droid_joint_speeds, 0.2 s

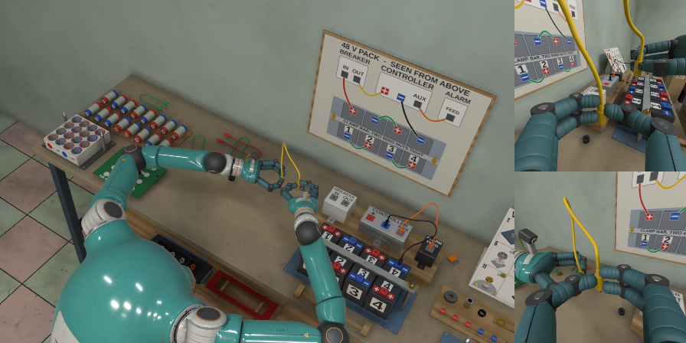R joints 86 68 -46 113 -116 29 -61, 607 -42 281, 63 75 -20, 76 -65 -1, 3, tips 0 -12 131, 12 7 131, -12 10 132. L joints 77 61 -43 111 -128 26 -63, 621 30 237, 65 -75 -15, -76 -65 -5, 3, tips 0 12 128, 12 -7 130, -12 -8 130. Torso joints 423. Base. Camera -347 -782 1603, 49 48 -73, 74 -68 5

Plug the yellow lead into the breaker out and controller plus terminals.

[-0.27, -0.16, 0.02, -0.03, -0.49, -0.04, 0.20, 1.00, 0.000, 0.000, 0.000, 0.000, 0.000, 0.000, 0.000, 0.000, 0.000, 0.04, 0.19, 0.06, 0.17, 0.03, 0.13, -0.03, 1.00, 0.000, 0.000, 0.000, 0.000, 0.000, 0.000, 0.000, 0.000, 0.000, -0.001, 0.000, 0.000, 0.00]
